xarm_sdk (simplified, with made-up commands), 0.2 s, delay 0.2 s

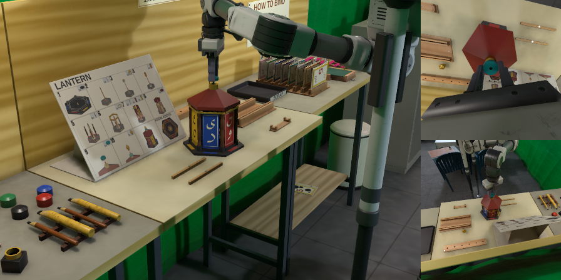R 660 284 234, 0 0 -100, -71 71 0, 31. Base. Camera -686 1158 677, 78 -50 -38, -54 -84 0
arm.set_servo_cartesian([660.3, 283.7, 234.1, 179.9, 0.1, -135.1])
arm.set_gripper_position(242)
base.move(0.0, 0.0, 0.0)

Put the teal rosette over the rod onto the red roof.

arm.set_servo_cartesian([660.5, 283.7, 228.2, 180.0, 0.1, -135.1])
arm.set_gripper_position(0)
base.move(0.1, 0.1, 0.0)
